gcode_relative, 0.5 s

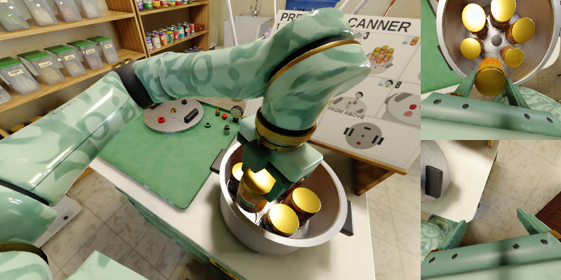R 366 -369 200, 1 1 -100, 42 -91 -1, 110. L 364 -5 204, 1 -1 -100, -64 -77 0, 62. Base. Head 21 46. Camera 186 28 474, 65 24 -72, 35 -94 0

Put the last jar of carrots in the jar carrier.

T2 G91 G1 X0.1 Y0.5 Z-79.1 A0.0 B0.0 C0.0 S52.0
